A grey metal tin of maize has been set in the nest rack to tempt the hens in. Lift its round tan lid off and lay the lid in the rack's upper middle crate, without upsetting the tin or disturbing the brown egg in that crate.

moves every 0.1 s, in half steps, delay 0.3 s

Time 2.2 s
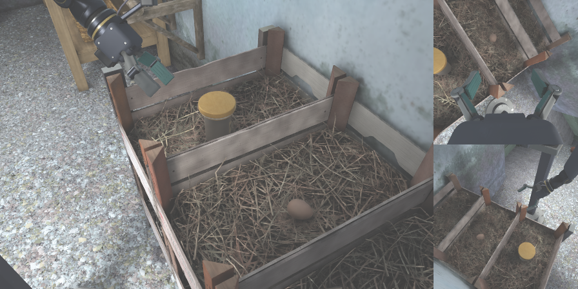C545 R474588387567565464491459409096e436477412

hold
R501504504502504503500
R500508513507508509460
R501516520514516517460
R501524530520524525462
R503528536525528531500
R503530539529530533500
R504530540532528531500
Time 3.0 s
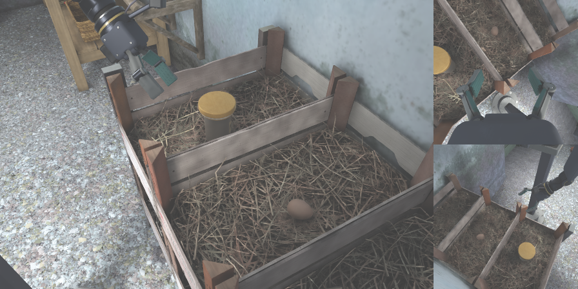C545 R474591390557573463485465407082e439475409

R502530542535528528500
R500532541538528526500
R498534542540526522500
R500530538537520514500
R498526527529516508500
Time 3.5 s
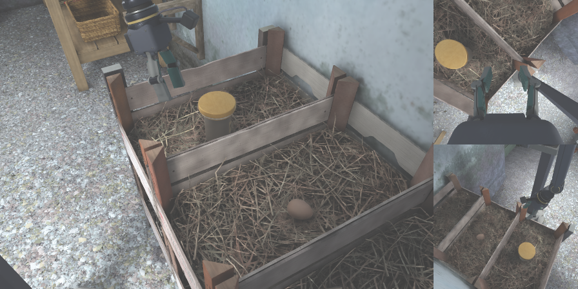C545 R475600401524595478466487407055e455473397

R496524521522514503500e427518581
R495518517520512502500e394528605
R500514526524514498500e402542588
R502526532529520492500e416562574
R506534536533524484500
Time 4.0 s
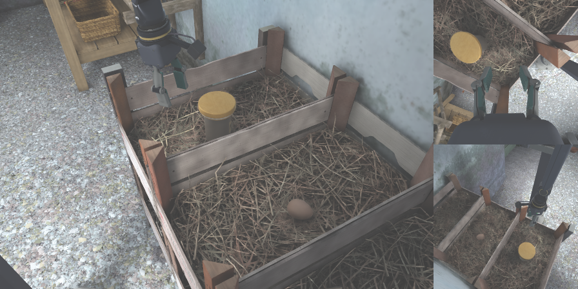C545 R475608409513599503451509413055e454478401

R506536533531528475500
R505536532531530468500
R502534529528530465500e411594535
R502532524527528463500e422586521
R497532522526526462500e426584510
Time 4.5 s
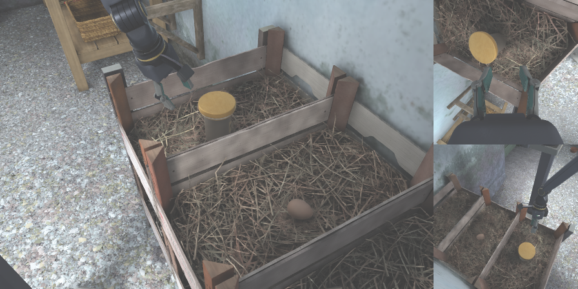C545 R476616418530592526437539433055e431495421

R496530521527526460500e433582502
R492528516527524460500e458576495
R492526512524522460500e483570491
R493524511523522461500e500570487
R495522507523520464500e515568483
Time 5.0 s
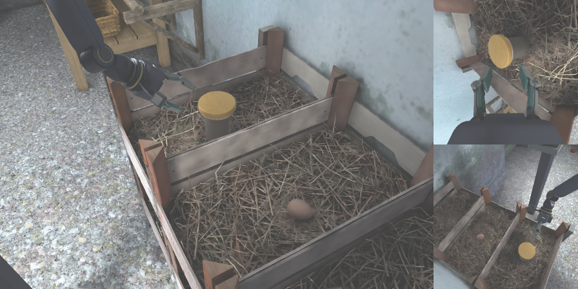C545 R476624425567565535445576464055e409519426

R498516501519516472500e524554486
R500510500512510483500e526536487
R498506501507504492500e518516493
Re506506498
hold
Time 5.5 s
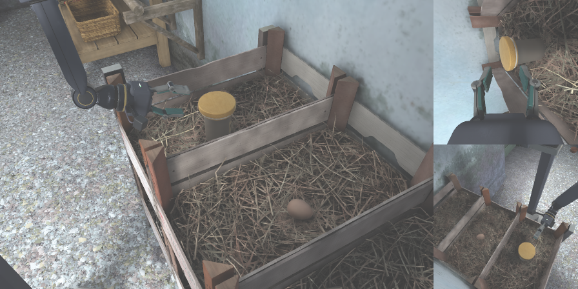C545 R475629428589533531469594488055e410537423

hold
R511508507e520502497
R522516511e542508492
R531522513e552514489
R537524514500498503500e552516484
R536518513e537512489
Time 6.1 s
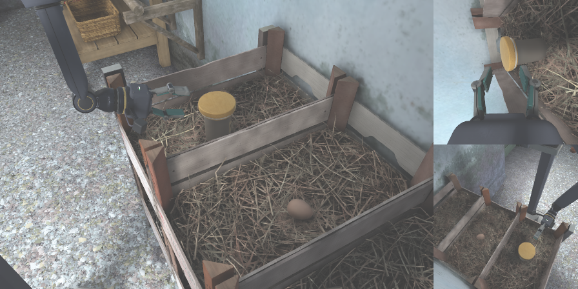C545 R476630428590531531471595490055e414540422

R529512510
R521508507
R515504506
R508502504500500500500
R504502502
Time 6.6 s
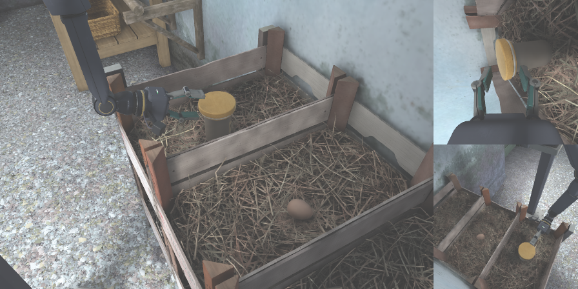C545 R485636432590531532470595490055e425544418

hold
hold
R500500500500500500465
hold
hold
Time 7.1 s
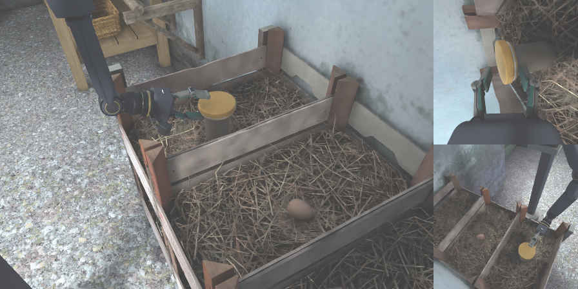C545 R487636433590531532470595490055e426545418

hold
hold
hold
hold
hold
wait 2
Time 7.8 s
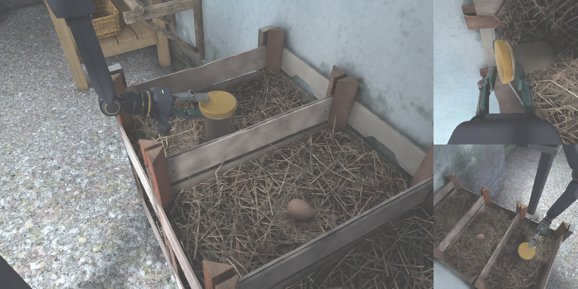C545 R487636433590531532470595490034e426545418

R500498500
R500488500
R500476500
R501462502
R501456502
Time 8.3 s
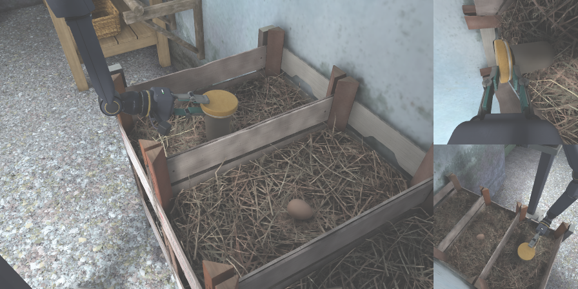C545 R487636433590531532470595490025e426544418

R500462500
R500474500
R500486500
hold
hold
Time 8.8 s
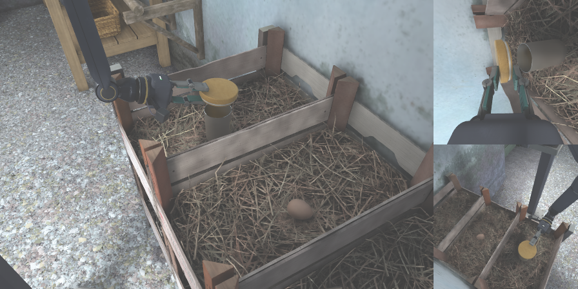C545 R487626433589532532470595490025e426535421

hold
R502482493498500504500
R506462485496500508500
R513448464496500514500
R520444438495502517500
R528452419494502518500
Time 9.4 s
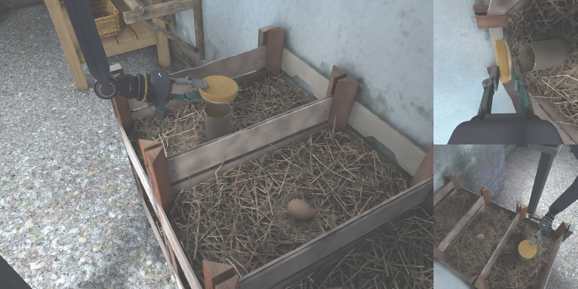C545 R487623432589533531469595489025e426531422

R532464408492500519500e559444481
R534474401492500519500
R534484399492502519500
R533494397492502522500
R533500400493500521500
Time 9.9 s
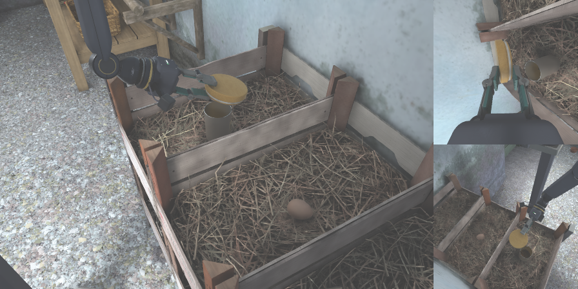C545 R493610414582549529454587484025e436512421

R534508399492500516500
R533518400493500513500
R531530401496502508500
R530540407
R528556419
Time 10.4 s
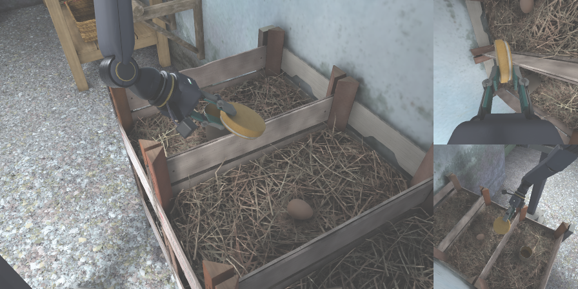C545 R502609386572565525438576479025e455508410

R522574431
R515588452
R511594468
R505584483
R499566496
